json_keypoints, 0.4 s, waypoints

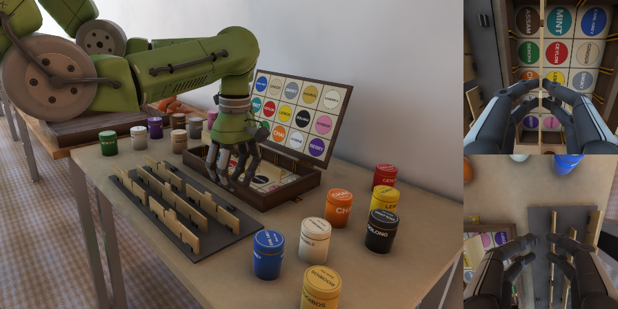R 378 -196 878, 0 -1 -100, -100 2 0, 18, tips 18 -18 147, 18 17 146, -18 17 146, -18 -17 146. L 516 -38 861, -2 3 -100, 100 -3 -2, 0, tips 18 7 146, 18 -7 146, -18 -7 146, -18 7 146. Base. Camera -14 -642 1189, 60 70 -39, 76 -65 1
{"right": {"points": [377.7, -194.9, 998.0, 396.7, -196.0, 878.0, 358.6, -195.4, 878.0], "thumb": [18.4, -17.6, 146.7], "index": [18.4, 16.6, 146.3], "middle": [-18.4, 16.9, 146.5], "ring": [-18.4, -16.9, 146.5]}, "left": {"points": [518.8, -41.8, 980.5, 526.0, -38.2, 860.4, 506.0, -37.6, 860.9], "thumb": [18.4, 6.7, 145.9], "index": [18.4, -7.4, 145.8], "middle": [-18.4, -7.1, 145.7], "ring": [-18.4, 7.1, 145.7]}, "base": [0.0, 0.0, 0.000]}

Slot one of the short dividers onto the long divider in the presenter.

{"right": {"points": [347.7, -147.4, 989.8, 366.2, -148.1, 869.8, 328.4, -147.5, 869.9], "thumb": [18.4, -17.4, 146.7], "index": [18.4, 15.8, 146.4], "middle": [-18.4, 17.3, 146.5], "ring": [-18.4, -17.0, 146.4]}, "left": {"points": [519.3, -42.1, 980.1, 526.5, -38.6, 859.9, 506.5, -38.0, 860.4], "thumb": [18.4, -8.6, 137.7], "index": [18.4, 14.8, 133.5], "middle": [-18.4, 15.5, 133.8], "ring": [-18.4, -15.4, 133.8]}, "base": [-0.2, 0.0, 0.000]}
